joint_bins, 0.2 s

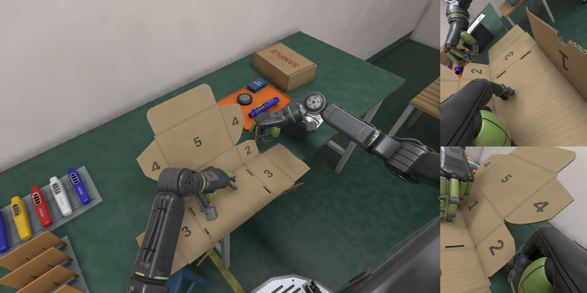R joints 35 30 -28 77 87 -60 -44, 551 -134 785, 4 41 -91, 57 74 36, 0, tips 21 44 80, 18 45 124, 6 44 74, -10 40 66, -22 38 59. L joints 35 30 -42 99 67 -73 -39, 449 75 765, 5 -2 -100, -17 98 -3, 96, tips 16 12 123, 24 -106 124, 6 -107 126, -10 -40 66, -22 -39 59. Torso joints 357. Base. Camera 117 237 1445, 57 -30 -77, -50 -87 -3

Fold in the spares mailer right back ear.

107 128 138 145 148 128 93 0 128 128 128 128 128 128 128 128 128 128 128 128 128 128 128 128 128 128 128 128 128 128 255 128 128 128 128 128 128 128 128 128 128 128 128 128 128 128 128 128 128 128
